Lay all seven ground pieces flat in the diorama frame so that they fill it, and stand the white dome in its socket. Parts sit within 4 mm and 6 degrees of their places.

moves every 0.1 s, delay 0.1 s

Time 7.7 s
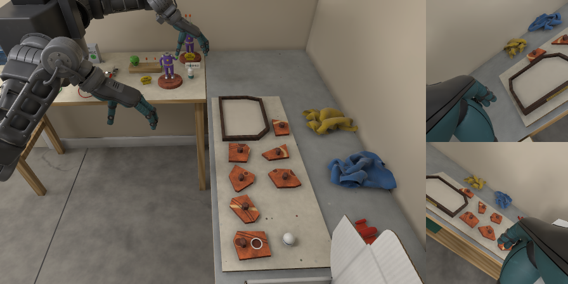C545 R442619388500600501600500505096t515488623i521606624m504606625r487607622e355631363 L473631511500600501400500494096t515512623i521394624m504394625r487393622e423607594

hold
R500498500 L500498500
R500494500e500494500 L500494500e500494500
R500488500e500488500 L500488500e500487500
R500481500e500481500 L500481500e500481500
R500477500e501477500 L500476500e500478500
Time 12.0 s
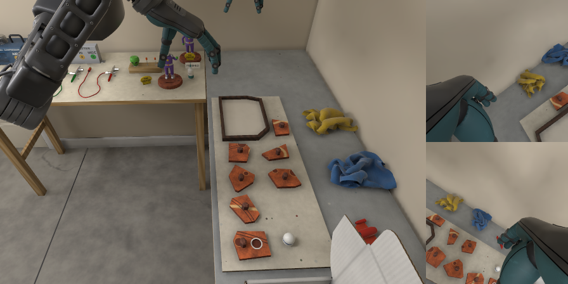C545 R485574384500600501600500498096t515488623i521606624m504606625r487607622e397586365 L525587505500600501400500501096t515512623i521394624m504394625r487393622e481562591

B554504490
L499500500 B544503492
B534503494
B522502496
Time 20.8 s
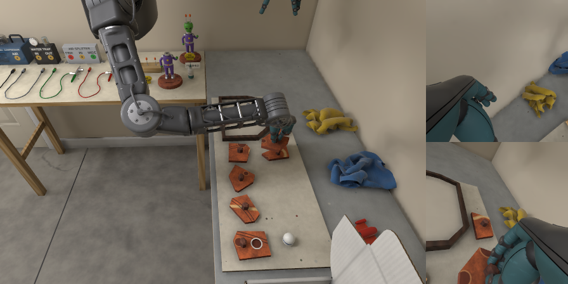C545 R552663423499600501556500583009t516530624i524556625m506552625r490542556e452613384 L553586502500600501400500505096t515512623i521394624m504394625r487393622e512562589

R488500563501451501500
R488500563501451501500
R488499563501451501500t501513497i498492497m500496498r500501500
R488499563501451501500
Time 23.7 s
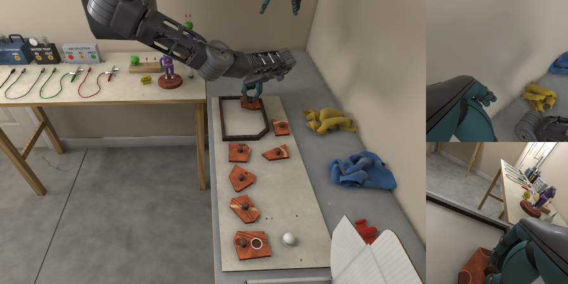C545 R537677495494600496403495523009t515530624i523556625m507552625r490543556e497606446 L553586502500600501400500505096t515512623i521394624m504394625r487393622e512562589

R502502502
R501503502
R501504502
hold
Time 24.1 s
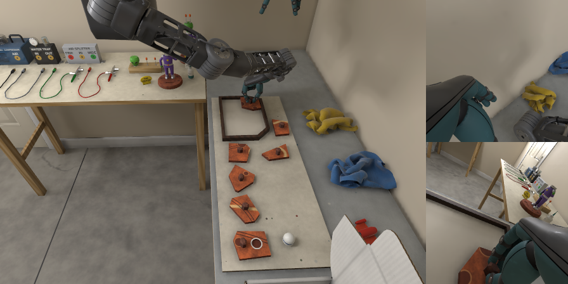C545 R537678496494600496403495523009t516531624i523557625m507553625r490543556e497605447 L553586502500600501400500505096t515512623i521394624m504394625r487393622e512562589

hold
hold
R500500501
R500497501
R500493501
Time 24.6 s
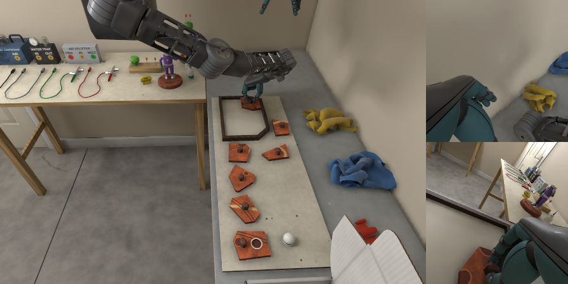C545 R537678496494600496403495523009t516532624i523557625m507553625r490543556e497605447 L553586502500600501400500505096t515512623i521394624m504394625r487393622e512562589

R500489501
R500488500
R500491500
R500495500
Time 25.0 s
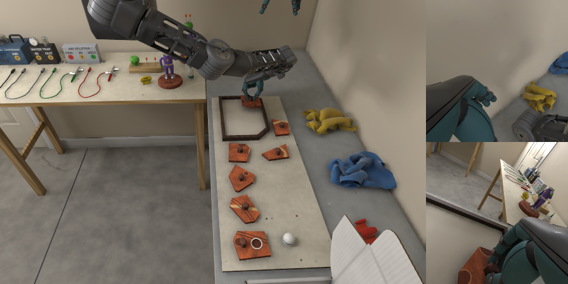C545 R537675496494600496403495523009t516531624i523557625m507553625r490543556e497605445 L553586502500600501400500505096t515512623i521394624m504394625r487393622e512562590

R500498500
hold
hold
R499502500503500504500
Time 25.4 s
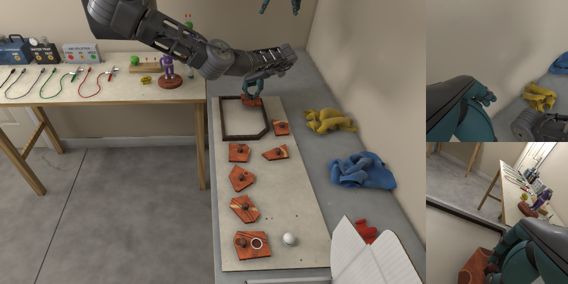C545 R537673496494600496403495523009t516531624i523557625m507553625r490543556e497605445 L553586502500600501400500505096t515512623i521394624m504394625r487393622e512562589

R499504499505501508500
R501504498506501509500
R503502498506501508500
R502502499e504492513
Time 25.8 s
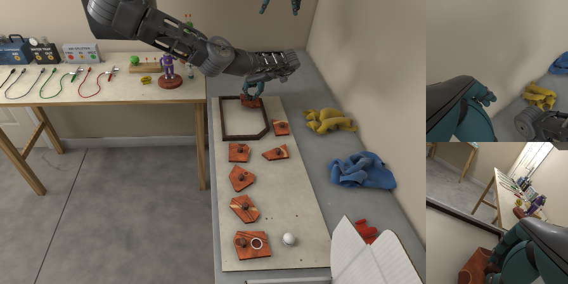C545 R537674496485599503404484524009t516531624i523557625m507553625r490543556e497604449 L553586502500600501400500505096t515512623i521394624m504394625r487393622e512562589

R501503500e503493507
R502502498t500511497i499489496m499496499e504494504
R504501497e502495506
R503501497e502497504
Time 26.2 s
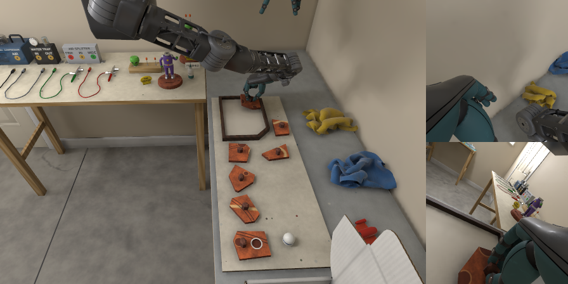C545 R538675495482598505405481524009t515531624i524556625m506553625r490543556e498602453 L553586502500600501400500505096t515512623i521394624m504394625r487393622e512562589

R501502499499499499500e501499500
R499504500497499496500e501502491
R499506502496500494500
R498506503496500494500
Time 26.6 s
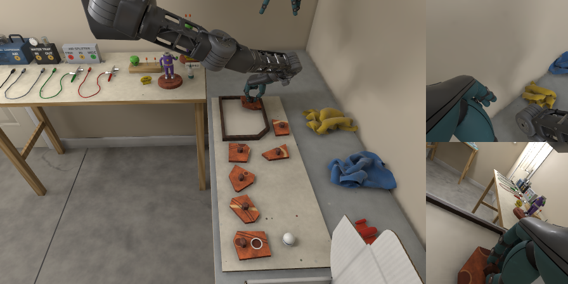C545 R538676495485599502404485523009t515531624i525556625m506553626r490543556e499601453 L553586502500600501400500505096t515512623i521394624m504394625r487393622e512562590

R497506504496500495500
R498505505497500496500
R498505505498500497500
R499505504
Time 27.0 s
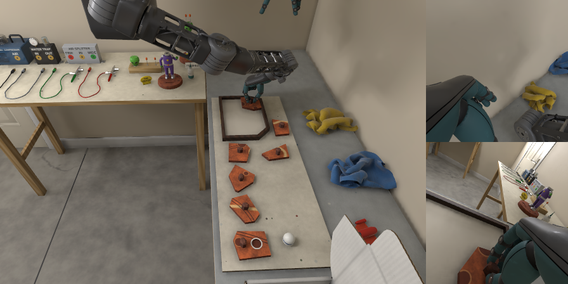C545 R538678496492600497403493524008t516531624i525556625m506552625r490543556e498602449 L553586502500600501400500505096t515512623i521394624m504394625r487393622e512562590

hold
hold
hold
R498501502
R498498502
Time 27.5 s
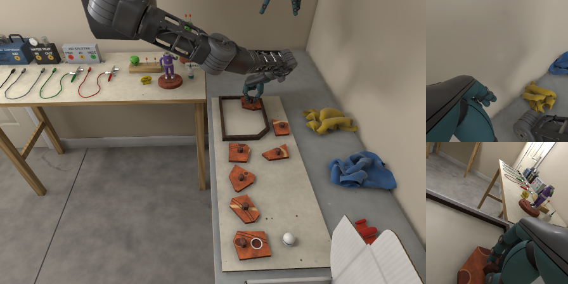C545 R538678496493600496403494524008t516532624i525556625m506552625r490543556e498602449 L553586502500600501400500505096t515512623i521394624m504394625r487393622e512562590

R499493502
R499489502
R500488501500500500500
R500490500
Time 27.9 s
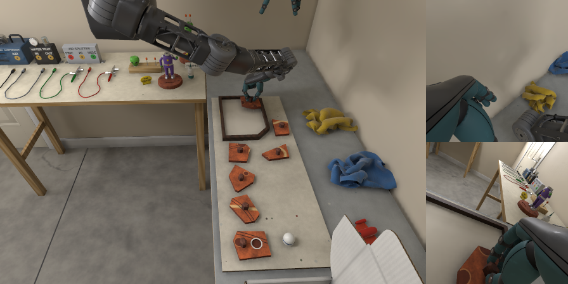C545 R537676497493600497403494524008t516531624i525556625m506552625r490543556e499602447 L553586502500600501400500505096t515512623i521394624m504394625r487393622e512562590

hold
hold
R500500500
Rt503512497i497490496m500498499
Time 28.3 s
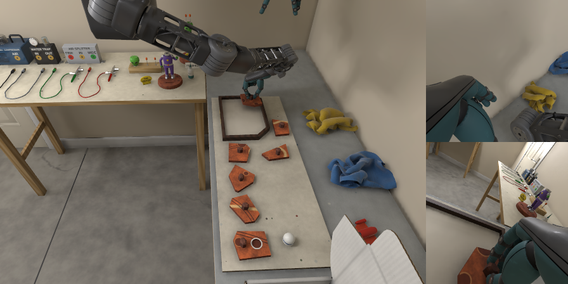C545 R537674497493600496403494524008t515531624i525556625m506552625r490543556e499601445 L553586502500600501400500505096t515512623i521394624m504394625r487393622e512562590

hold
R499501500501502501500
R498504500503507503500
R498504500504509504500
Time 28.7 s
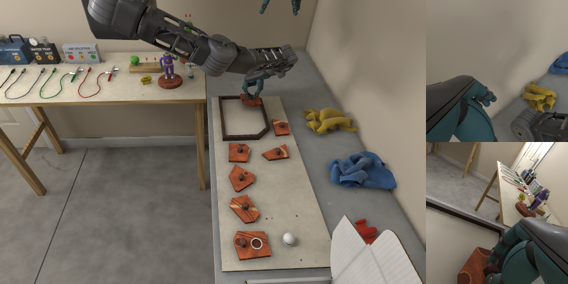C545 R537674497492600498404493526008t515531624i524556625m506552625r490543556e499602445 L553586502500600501400500505096t515512623i521394624m504394625r487393622e512562590

R499502499504506505500
R502500499505502505500
R503500498505500506500
R503501498504500506500
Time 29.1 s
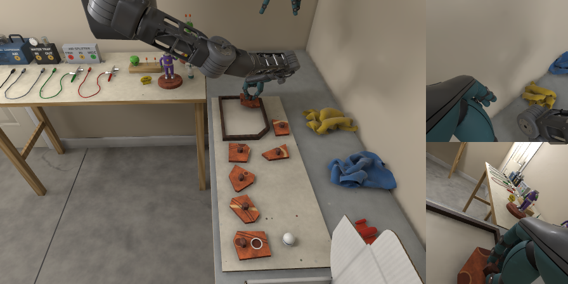C545 R537675497485599505407484532008t515531624i524556625m506552625r490543556e498603446 L553586502500600501400500505096t515512623i521394624m504394625r487393622e512562590

R501502499
R501503499501500501500
R503502497
R504501497500500499500
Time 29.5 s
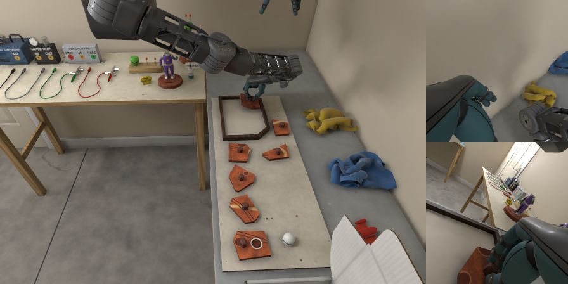C545 R537676496480598508407479532008t515531624i524556625m506552625r490543556e498602451 L553586502500600501400500505096t515512623i521394624m504394625r487393622e512562589

R503501499499500499500e503495500
R500504500498500497500e504497494
R499505501496500496500
R497506502496500495500
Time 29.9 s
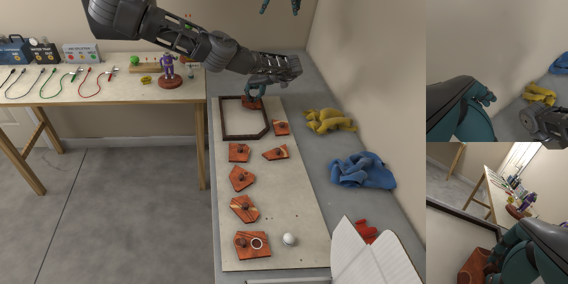C545 R538677496483598506407482532008t515531624i524556625m506552625r490543556e499601451 L553586502500600501400500505096t515512623i521394624m504394625r487393622e512562589

R497506504496500494500
R497506504497500495500
R497506505497500497500
R497506505498500498500
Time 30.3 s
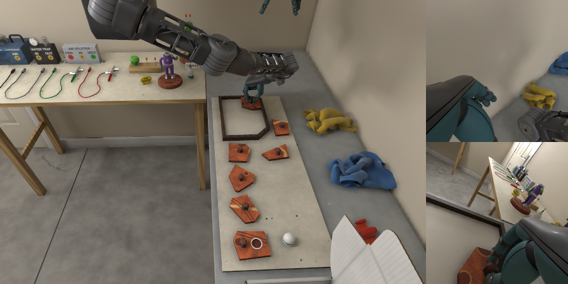C545 R538678497490600500406491533008t516531624i525556625m506552625r490543556e499602446 L553586502500600500400500505096t515512623i521394624m504394625r487393622e512562589

hold
hold
R497502503
R497498503
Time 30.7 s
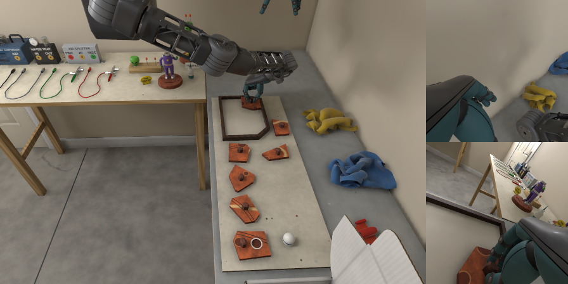C545 R538678497492600498406493533008t516531624i525556625m506552625r490543556e499602446 L553586502500600501400500505096t515512623i521394624m504394625r487393622e512562589

R498493503
R499489502
R500488501
R500490500
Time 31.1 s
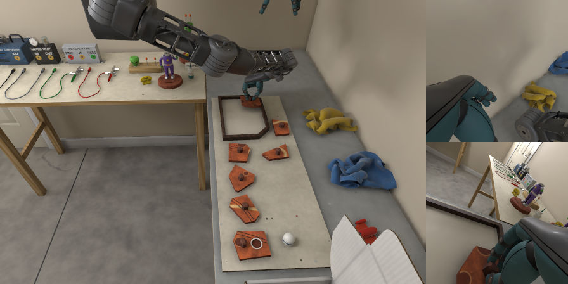C545 R537675498492600499406493533008t516531624i525556625m506552625r490543556e499601444 L553586502500600501400500505096t515512623i521394624m504394625r487393622e512562590

R500494501
hold
hold
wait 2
R499501499503499502500
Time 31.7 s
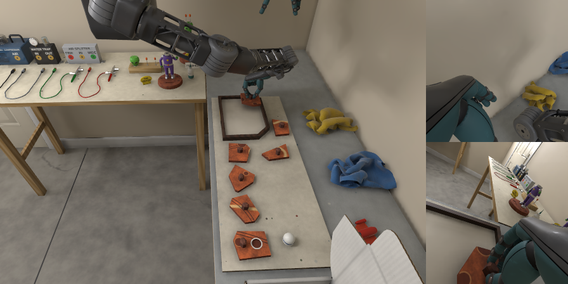C545 R537673498492600499406492533008t516531624i525556625m506552625r490543556e500601443 L553586502500600501400500505096t515512623i521394624m504394625r487393622e512562589

R498503498506498505500
R500503497507499507500
R502501498507500507500
R502501498504500505500
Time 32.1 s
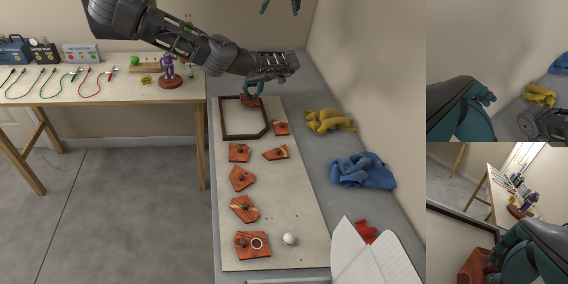C545 R537674497485599506406483530008t516531624i525556625m506552625r490543556e499601445 L553586502500600501400500505096t515512623i521394624m504394625r487393622e512562589

R501503499
R502503498
R504501497
R503501497499500499500
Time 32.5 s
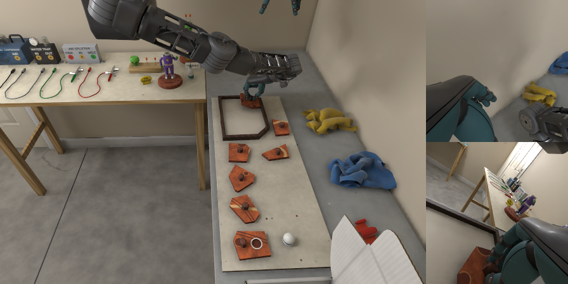C545 R537675497481598509407480530008t516531624i525556625m506552625r490543556e499601449 L553586502500600501400500505096t515512623i521394624m504394625r487393622e512562589

R501502499499500498500t503512497
R499505501497500496500
R498506501496500495500
R497506504496500494500
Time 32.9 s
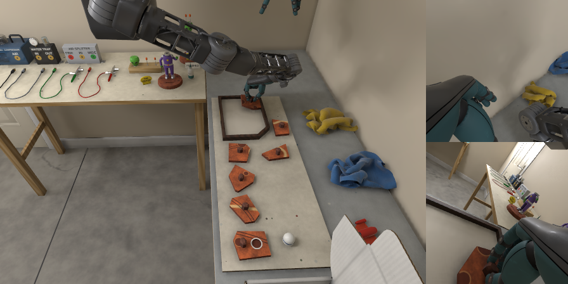C545 R538676496485599506406484530008t516531624i525556625m506552625r490543556e499601449 L553586502500600501400500505096t515512623i521394624m504394625r487393622e512562589

R497506504496500494500
R498505505497500496500
R499504505498500497500
hold
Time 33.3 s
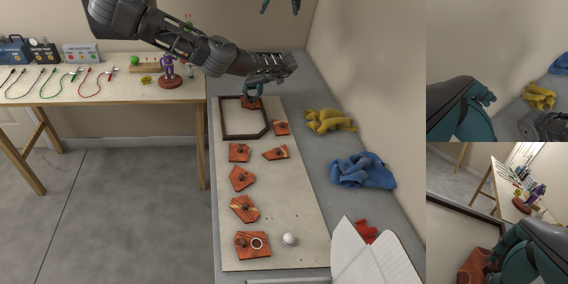C545 R537678497492600501405492531008t516531624i525556625m506552625r490543556e499602445 L553586502500600501400500505096t515512623i521394624m504394625r487393622e512562589

hold
hold
R498501502
R498497502
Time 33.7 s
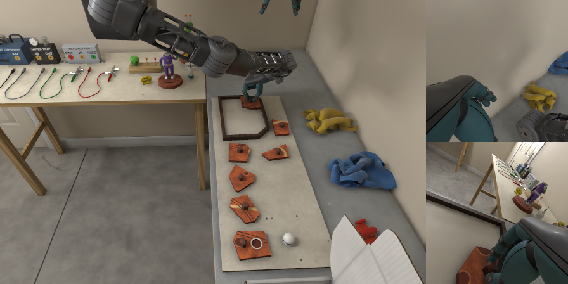C545 R538678497493600500405494531008t516531624i525556625m506552625r490543556e499602445 L553586502500600501400500505096t515512623i521394624m504394625r487393622e512562589

R499493502
R500489502
R500488501
R500490500
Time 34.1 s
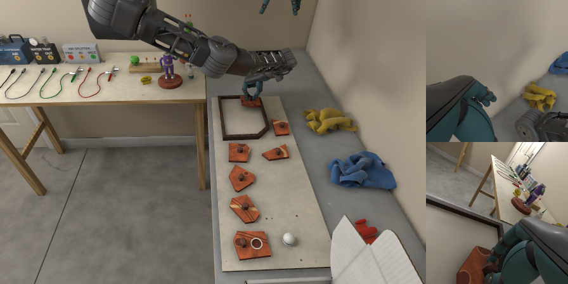C545 R537675498493600501405493531008t516531624i525556625m506552625r490543556e499602443 L553586502500600501400500505096t515512623i521394624m504394625r487393622e512562590

R500495500
hold
hold
R498502500500498501500
R496503499501497502500
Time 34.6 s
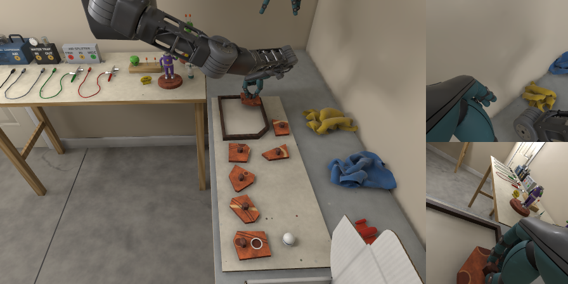C545 R537673498493600501405493531008t516531624i525556625m506552625r490543556e499601442 L553586502500600501400500505096t515512623i521394624m504394625r487393622e512562589

R497503499503498503500
R500501498504499504500
R502499498504500506500
R503499499505500507500
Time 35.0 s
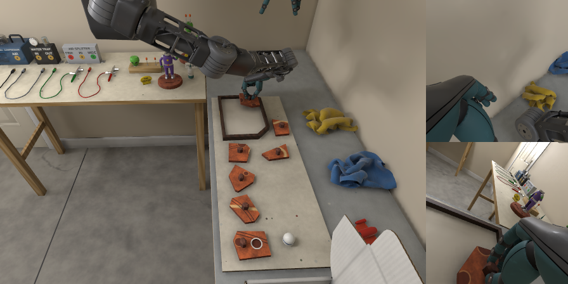C545 R536674497489599504405488528008t516531624i525556625m506552625r490543556e499602444 L553586502500600501400500505096t515512623i521394624m504394625r487393622e512562589

R502501499
R501503499
R502502498
R504501497
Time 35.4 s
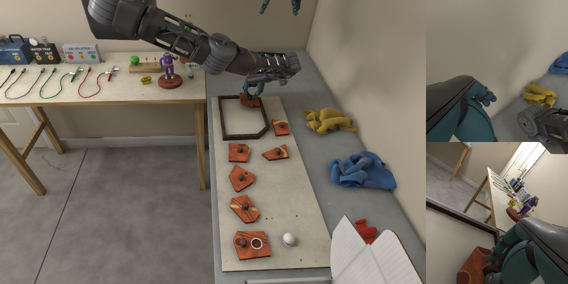C545 R537675497483598508406481527008t516531624i525556625m506552625r490543556e499602448 L553586502500600501400500505096t515512623i521394624m504394625r487393622e512562589

R504501498
R501503499499500498500
R499505501497500496500
R498506501496500495500
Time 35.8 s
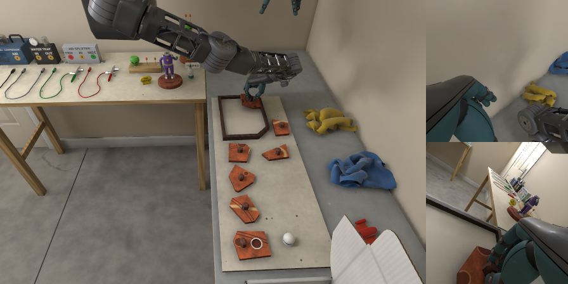C545 R538675497484598508405482527008t516531624i525556625m506552625r490543556e499601449 L553586502500600501400500505096t515512623i521394624m504394625r487393622e512562589

R497506503496500494500e502499491
R497505504496500495500e501499492
R498504504497500496500e501499497
R499504505498500497500e500501501
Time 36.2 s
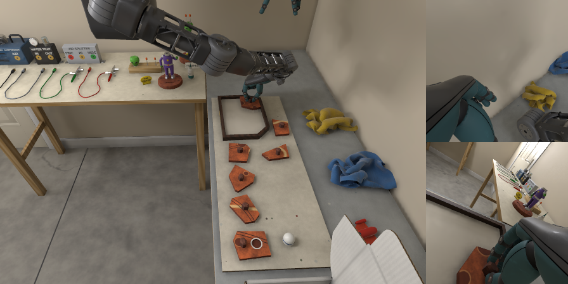C545 R537678497491600502404491528008t516531624i525556625m506552625r490543556e499601446 L553586502500600501400500505096t515512623i521394624m504394625r487393622e512562590

R499504503
Rt501511497m500498499
hold
hold
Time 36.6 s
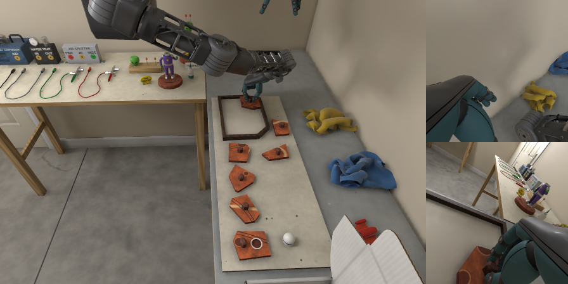C545 R537678498494600500404494528008t517531624i525556625m506551625r490543556e499601445 L553586502500600501400500505096t515512623i521394624m504394625r487393622e512562590

R499501502
R499497502
R499493502
R499489502
R500488501
R500490500
